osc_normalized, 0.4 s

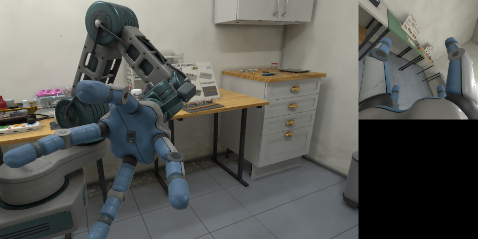R 199 -380 261, -60 -80 -7, -80 58 15, 160, tips 0 -93 158, 93 0 158, 0 93 158, -93 0 158. Base. Camera 193 -615 391, 39 87 -31, 91 -42 -2

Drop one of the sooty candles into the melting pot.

[0.005, 0.001, -0.001, 0.000, 0.000, 0.000, -1.00, 0.000, 0.000, 0.000, 0.000, 0.000, 0.000, 0.000, 0.000, 0.000, 0.000, 0.000, 0.000, 0.699, 0.059, 0.276]
